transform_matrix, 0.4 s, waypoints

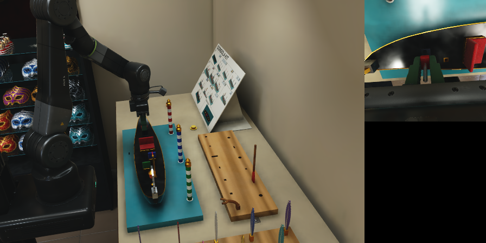R 380 200 111, 0 0 -100, 0 -100 0, 15. Base. Camera 353 -1007 805, 13 86 -50, 98 -18 -5
matrix: 1.000 -0.002 0.000 0.380 -0.002 -1.000 0.000 0.200 0.000 0.000 -1.000 0.111; gripper: 0.015
base: 0.000 0.000 0.000

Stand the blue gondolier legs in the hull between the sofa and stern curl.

matrix: 1.000 -0.002 -0.001 0.380 -0.002 -1.000 0.001 0.200 -0.001 -0.001 -1.000 0.105; gripper: 0.000
